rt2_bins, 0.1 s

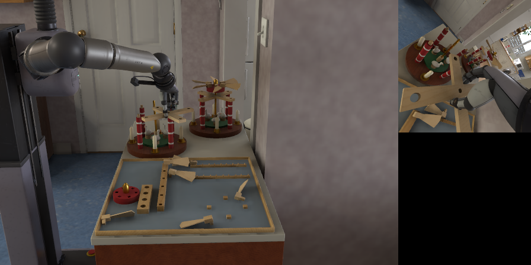R 447 -109 186, 4 -3 -100, 26 97 -1, 41, tips 12 11 104, 19 65 105, 6 65 105, -8 36 47. Base. Camera 503 -1403 598, 3 94 -35, 100 -4 -1

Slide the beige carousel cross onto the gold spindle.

0 122 145 134 129 128 136 172 128 128 128 128 128 128 128 128 128 128 128 128 128 128 128
